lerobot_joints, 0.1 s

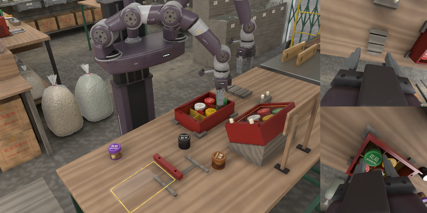R joints -48 64 12 60 0 44 -5, 409 194 90, 0 -1 -100, 80 -60 0, 51. L joints 45 29 28 102 1 21 -38, 316 446 143, 1 0 -100, 14 -99 0, 74. Torso joints 837. Base. Camera 1206 -576 731, -74 42 -52, 52 85 -7
{"right_j1.pos": -47.6, "right_j2.pos": 63.7, "right_j3.pos": 12.1, "right_j4.pos": 60.4, "right_j5.pos": -0.1, "right_j6.pos": 44.1, "right_j7.pos": -5.5, "right_grip.pos": 54, "left_j1.pos": 45.2, "left_j2.pos": 29.0, "left_j3.pos": 27.8, "left_j4.pos": 101.8, "left_j5.pos": 0.9, "left_j6.pos": 21.1, "left_j7.pos": -37.9, "left_grip.pos": 79, "t1.pos": 836.9, "forward.pos": 0.0, "left.pos": 0.0, "turn_left.pos": 0.0}

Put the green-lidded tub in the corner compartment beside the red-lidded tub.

{"right_j1.pos": -47.6, "right_j2.pos": 66.2, "right_j3.pos": 12.5, "right_j4.pos": 58.9, "right_j5.pos": -0.1, "right_j6.pos": 42.3, "right_j7.pos": -5.5, "right_grip.pos": 49, "left_j1.pos": 45.2, "left_j2.pos": 28.9, "left_j3.pos": 27.8, "left_j4.pos": 101.9, "left_j5.pos": 0.9, "left_j6.pos": 21.1, "left_j7.pos": -37.9, "left_grip.pos": 79, "t1.pos": 837.0, "forward.pos": 0.0, "left.pos": 0.1, "turn_left.pos": 0.0}
